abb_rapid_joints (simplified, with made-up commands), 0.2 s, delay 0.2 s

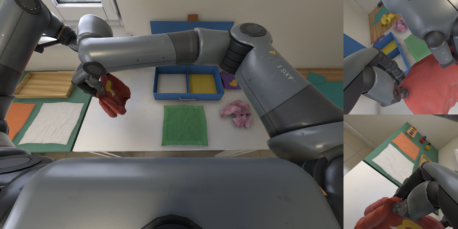R joints 90 13 -72 97 82 -55 12, 390 286 267, 0 -1 -100, -1 100 -1, 2, tips 16 34 124, 24 53 126, 6 53 126, -13 49 122. L joints 29 68 -8 105 109 -93 -53, 508 291 267, 0 0 -100, -2 100 0, 2, tips 16 -37 124, 24 -58 124, 6 -54 126, -13 -48 121. Torso joints 671. Base. Head 0 63. Camera 113 0 625, 45 0 -89, 0 -100 0
T_ROB_R: MoveAbsJ [90.1,13.4,-72.0,96.5,82.0,-54.9,11.6], v10, fine, tool0;
T_ROB_R: g_MoveTo 2.5;
T_ROB_R: Set_thumb [16.4,34.4,124.4];
T_ROB_R: Set_index [24.0,53.4,125.6];
T_ROB_R: Set_middle [5.6,53.5,125.7];
T_ROB_R: Set_ring [-12.7,48.9,121.5];
T_ROB_L: MoveAbsJ [28.8,68.3,-8.4,105.4,109.3,-92.7,-53.3], v10, fine, tool0;
T_ROB_L: g_MoveTo 1.8;
T_ROB_L: Set_thumb [16.0,-37.3,123.6];
T_ROB_L: Set_index [24.5,-57.6,124.1];
T_ROB_L: Set_middle [5.6,-53.6,126.1];
T_ROB_L: Set_ring [-12.7,-48.2,120.8];
Set_torso [670.6];
Set_base [0.0,0.0,0.0];
Set_head [-0.1,63.0];

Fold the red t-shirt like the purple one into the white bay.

T_ROB_R: MoveAbsJ [89.2,16.1,-71.6,98.4,82.3,-55.2,10.2], v80, fine, tool0;
T_ROB_R: g_MoveTo 0.0;
T_ROB_R: Set_thumb [21.4,69.3,108.8];
T_ROB_R: Set_index [21.9,33.4,116.5];
T_ROB_R: Set_middle [5.6,41.7,119.7];
T_ROB_R: Set_ring [-13.2,47.5,121.0];
T_ROB_L: MoveAbsJ [31.9,66.4,-10.9,104.8,107.6,-92.3,-51.9], v80, fine, tool0;
T_ROB_L: g_MoveTo 0.0;
T_ROB_L: Set_thumb [21.4,-68.5,109.0];
T_ROB_L: Set_index [23.5,-42.2,117.5];
T_ROB_L: Set_middle [5.6,-40.6,119.6];
T_ROB_L: Set_ring [-12.8,-48.2,120.8];
